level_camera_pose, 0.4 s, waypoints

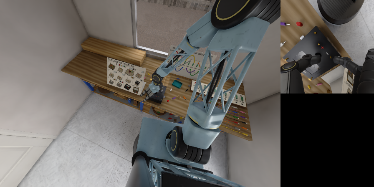R 136 796 450, 0 100 0, -90 0 -43, 35, tips 0 -30 158, 30 123 158, 0 28 160, -30 125 157. Base. Camera 1663, 0 87 49, 100 0 0
R534699362500600500410500457035t500500500i500500500m500500500r500500500 B500500500

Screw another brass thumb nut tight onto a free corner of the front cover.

R573701358499600499406499465035i500502498r500500501
